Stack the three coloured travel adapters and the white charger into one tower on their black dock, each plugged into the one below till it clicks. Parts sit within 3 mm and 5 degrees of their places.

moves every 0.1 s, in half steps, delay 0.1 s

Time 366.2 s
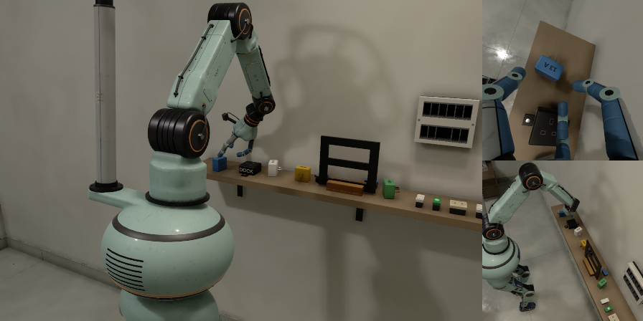C518 R489614636457582537565500576067t500429646i523513646m477514647e489497563

hold
Rt500496500i491495501m508495500
Ri492495501m508495501
Ri491495500m509494500
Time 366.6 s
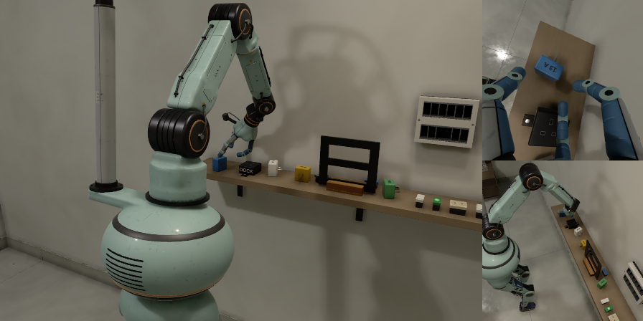C518 R489614636456582537565500576063t500427646i520511647m481512647e489497563

Rt500499500i494496499m506496499
hold
Ri498499500
hold
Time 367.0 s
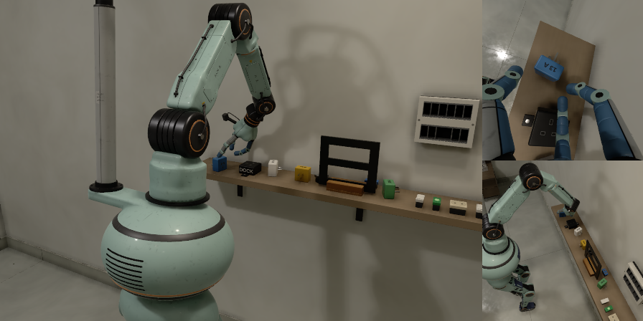C518 R489614636456582537565500576053t500425646i512507647m488507646e489497563

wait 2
R495510503
R488518505
R486522507500502500500
R485524508
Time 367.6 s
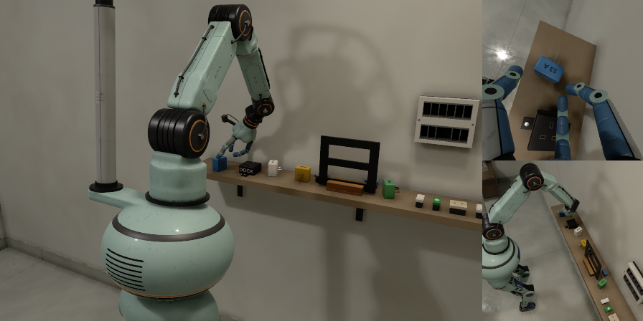C518 R488616637456582537565500576053t500425646i512507647m488507646e489498564

R485526508
R487524509
R488522508
R486522507
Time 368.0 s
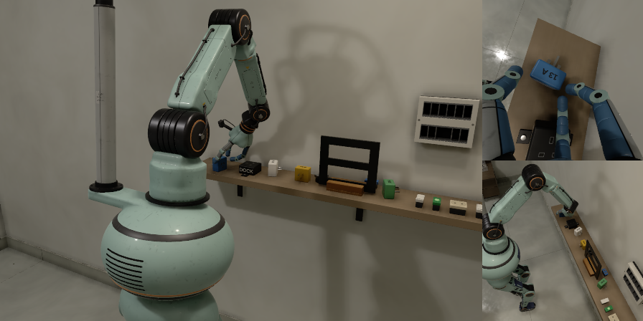C518 R484622639456582537565500576053t500425646i512507647m488507646e489501568

R488518505
R489514504
R492510503
R496506502
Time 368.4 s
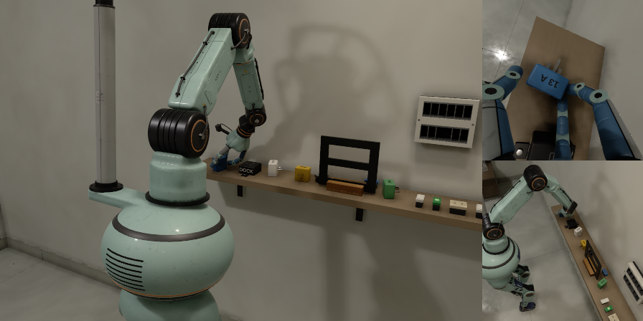C518 R481625640456582537565500576053t500425646i512507647m488507646e488503571

R497504500
hold
R500500500
hold
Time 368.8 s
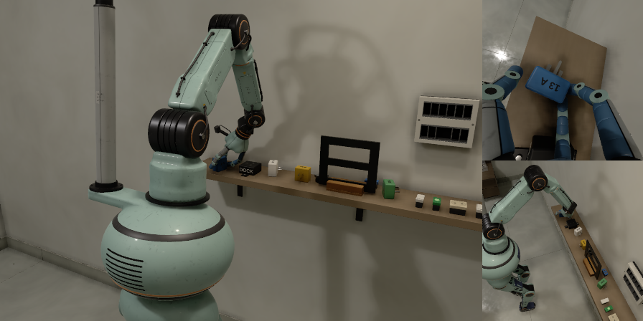C518 R481626640456582537565500576053t500425646i512507647m488507646e488504571

Rt500511501
Rt500522502
Rt500522501
Rt500517499
Rt500518497
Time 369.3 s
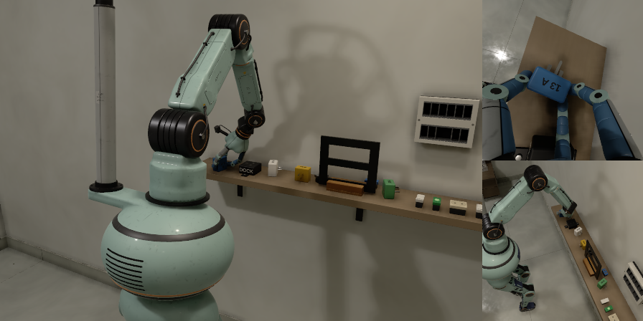C518 R481626640456582537565500576041t500443648i512508647m488508646e488504571

Rt500521496i499497499m501496500
Rt500524495i499493498m501492500
Rt500527494i499488496m501486499
Rt500529494i498483495m502482497
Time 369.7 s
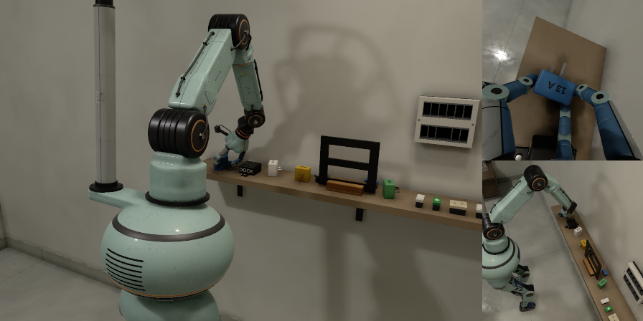C518 R481626640456582537565500576041t500450646i512512648m488513648e488504571

Ri495481493m504481494
hold
hold
R500494500
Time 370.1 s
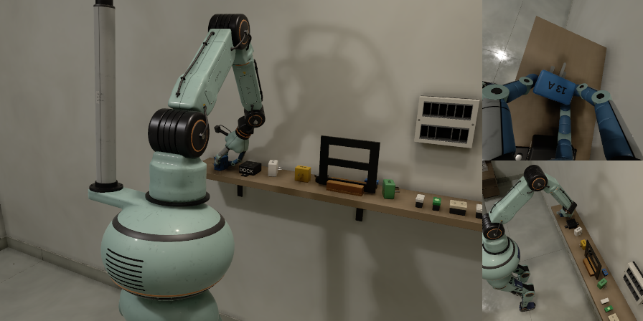C518 R481626640457582537565500576040t500450646i513511647m489512648e488504571

R501486498
R501474493494496500500
R500468487489492498500
R500464479475488492500
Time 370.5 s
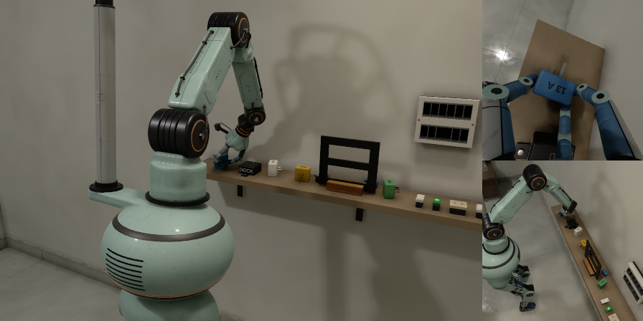C518 R481622639456583534564502577040t500450646i513511647m489512648e487501568

R501466469462482486500
R508468460451480474500
R518470455446480461500
R528472458448482450500
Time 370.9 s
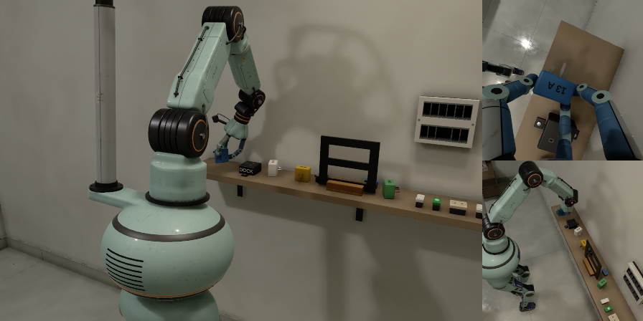C518 R482616632464593508556515582040t500450646i513511647m489512648e483498568

R536474465450482441500
R539478476458484435500
R546482487464484429500
R551488499469486429500
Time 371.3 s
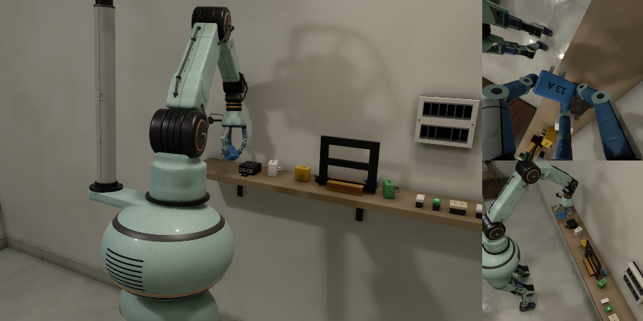C518 R493610623512595470553519582040t500450646i513511647m489512648e472500573

R552496510475486431500
R548508521481486436500
R544516525487488444500
R536518523491490458500
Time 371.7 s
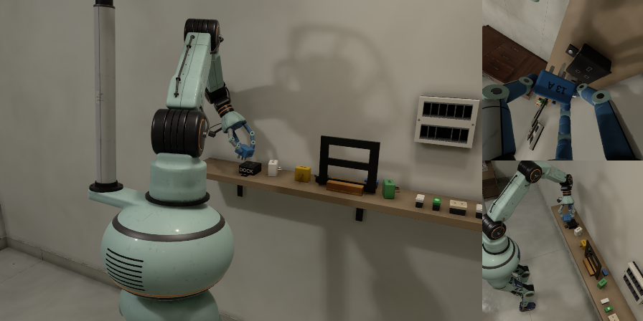C518 R505609625557572460552507585040t500450646i513511647m489512648e466512584

R524516518495492472500
R515512510496496483500
R509508505497498492500
hold
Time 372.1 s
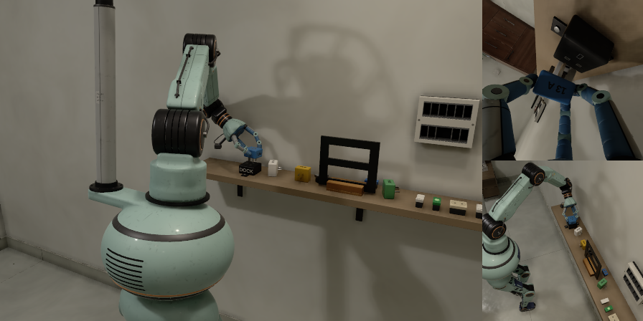C518 R510611629571558460549501587040t500450646i513511647m489512648e465519588

hold
R498500499501500498500
hold
hold
